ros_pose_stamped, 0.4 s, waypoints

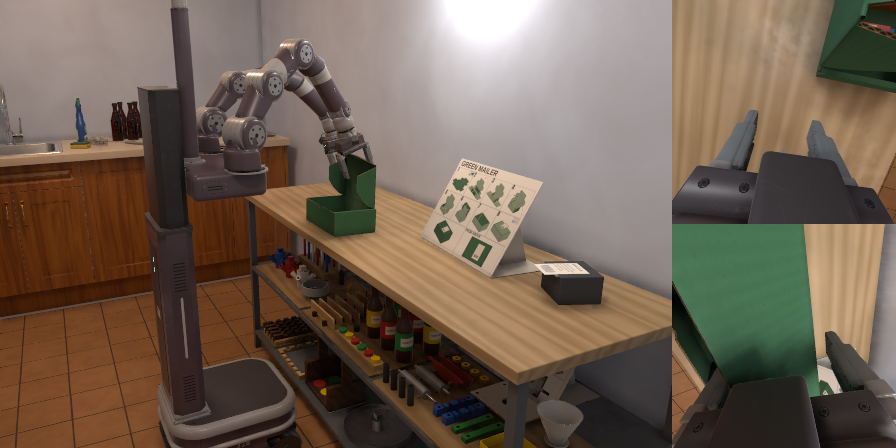R 525 -42 213, 33 -1 -94, 94 -2 33, 94. L 579 182 171, 16 -24 -96, -99 -1 -16, 60. Base. Camera -469 -1830 602, 43 86 -28, 89 -45 -1
right_pose: {position: {x: 0.5245, y: -0.0416, z: 0.2133}, orientation: {x: 0.706, y: 0.688, z: 0.118, w: 0.121}}
right_gripper: {position: 0.0940}
left_pose: {position: {x: 0.5786, y: 0.1820, z: 0.1712}, orientation: {x: 0.694, y: -0.704, z: 0.143, w: 0.029}}
left_gripper: {position: 0.0600}
base: {forward: 0.0000, left: 0.0000, turn_left: 0.000}

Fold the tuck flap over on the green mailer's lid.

right_pose: {position: {x: 0.5196, y: -0.0420, z: 0.1784}, orientation: {x: 0.705, y: 0.688, z: 0.118, w: 0.124}}
left_pose: {position: {x: 0.5800, y: 0.1819, z: 0.1703}, orientation: {x: 0.695, y: -0.704, z: 0.143, w: 0.030}}
base: {forward: 0.0001, left: 0.0000, turn_left: 0.000}
